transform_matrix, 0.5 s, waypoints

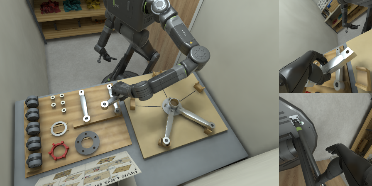R -42 -210 488, -65 53 -54, 3 -69 -72, 96, tips 15 -12 123, 21 106 124, 4 106 125, -12 107 122, -28 104 102. L 418 322 965, 22 -15 -96, 8 99 -14, 28, tips 15 -25 125, 23 -68 125, 6 -68 125, -10 -42 56, -22 -41 51. Base. Camera 774 668 1776, -47 -29 -84, -66 75 11
right matrix: 0.758 0.033 -0.651 -0.042 0.489 -0.690 0.534 -0.210 -0.431 -0.723 -0.539 0.488; gripper: 0.096; thumb: 0.015 -0.012 0.123; index: 0.021 0.106 0.124; middle: 0.004 0.106 0.125; ring: -0.012 0.107 0.122; little: -0.028 0.104 0.102
left matrix: -0.973 0.080 0.218 0.418 0.047 0.988 -0.150 0.322 -0.227 -0.136 -0.964 0.965; gripper: 0.028; thumb: 0.015 -0.025 0.125; index: 0.023 -0.068 0.125; middle: 0.006 -0.068 0.125; ring: -0.010 -0.042 0.056; little: -0.022 -0.041 0.051
base: 0.000 0.000 0.000

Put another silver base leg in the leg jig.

right matrix: 0.758 0.033 -0.652 -0.042 0.490 -0.689 0.534 -0.210 -0.431 -0.724 -0.538 0.488; ring: -0.013 0.107 0.122
left matrix: -0.796 0.595 0.110 0.322 0.558 0.793 -0.246 0.417 -0.234 -0.135 -0.963 0.966; gripper: 0.013; thumb: 0.017 -0.051 0.117; index: 0.022 -0.056 0.122; middle: 0.006 -0.055 0.120; ring: -0.011 -0.042 0.056; little: -0.021 -0.041 0.051
